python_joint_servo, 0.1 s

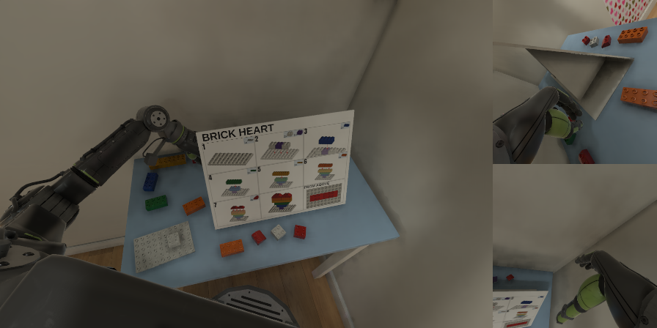R joints 109 17 -59 65 -118 104 -140, 586 -110 549, -1 0 -100, 100 0 -1, 96, tips 15 -12 123, 21 106 124, 4 106 125, -13 107 122, -28 104 102. L joints 28 46 -29 90 81 -72 -71, 476 255 76, 18 3 -98, -10 99 1, 4, tips 15 -37 125, 24 -57 126, 6 -57 126, -10 -40 66, -21 -39 60. Torso joints 472. Base. Camera 96 20 652, 58 15 -80, 25 -97 0
right.servo_j([1.894, 0.294, -1.032, 1.129, -2.051, 1.815, -2.452])
right.gripper.move(0.096)
right.move_thumb(0.015, -0.012, 0.123)
right.move_index(0.021, 0.106, 0.124)
right.move_middle(0.004, 0.106, 0.125)
right.move_ring(-0.013, 0.107, 0.122)
right.move_little(-0.028, 0.104, 0.102)
left.servo_j([0.485, 0.797, -0.506, 1.576, 1.417, -1.261, -1.235])
left.gripper.move(0.004)
left.move_thumb(0.015, -0.037, 0.125)
left.move_index(0.024, -0.057, 0.126)
left.move_middle(0.006, -0.057, 0.126)
left.move_ring(-0.010, -0.040, 0.066)
left.move_little(-0.021, -0.039, 0.060)
torso.move(0.472)
base.move(0.000, 0.000, 0.000)

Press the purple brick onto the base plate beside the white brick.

right.servo_j([1.895, 0.293, -1.031, 1.131, -2.050, 1.817, -2.449])
left.servo_j([0.616, 0.690, -0.587, 1.469, 1.311, -1.273, -1.292])
left.move_index(0.024, -0.057, 0.125)
